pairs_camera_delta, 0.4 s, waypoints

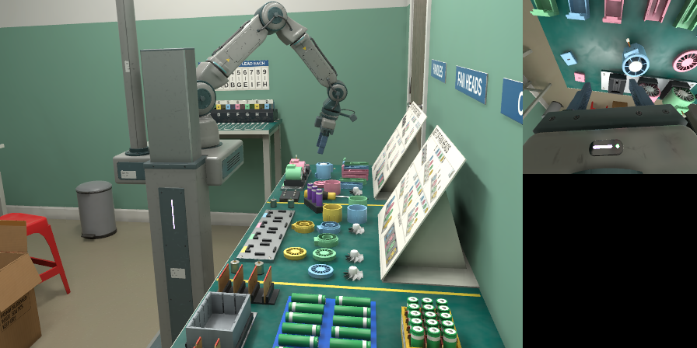R 224 -102 1912, -23 90 38, -5 38 -92, 70. Base. Camera 1285, -4 -97 -24

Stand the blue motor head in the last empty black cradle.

position x=+48 y=+8 z=-22 rotation rx=-10.4 ry=-24.7 rz=+11.8 | base forward=+0 left=+0 turn_left=+0.0
